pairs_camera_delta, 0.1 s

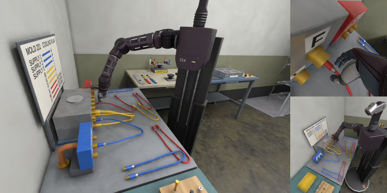R -338 40 1044, -4 97 23, -44 -23 87, 27, tips 13 19 105, 20 59 105, 5 59 105, -8 34 54, -18 33 50. Base. Camera 572, 7 -90 -44

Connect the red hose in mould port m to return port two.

position x=+9 y=-24 z=+6 rotation rx=+0.5 ry=+5.6 rz=+3.1 grip=-1 thumb thumb_x=+0 thumb_y=+0 thumb_z=+0 index index_x=+0 index_y=+0 index_z=+0 middle middle_x=+0 middle_y=-1 middle_z=+0 ring ring_x=+0 ring_y=+0 ring_z=+0 little little_x=+0 little_y=+0 little_z=+0 | base forward=+0 left=+0 turn_left=+0.0
